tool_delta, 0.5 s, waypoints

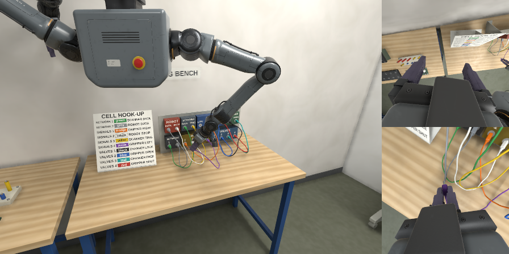R 13 544 1011, -45 85 27, 52 0 85, 13. L -681 30 1105, 2 99 10, 100 -2 0, 94. Base. Camera 714, 0 38 93, 100 0 0

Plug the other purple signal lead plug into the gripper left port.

R573650446476500537487 L500500500 B500500500
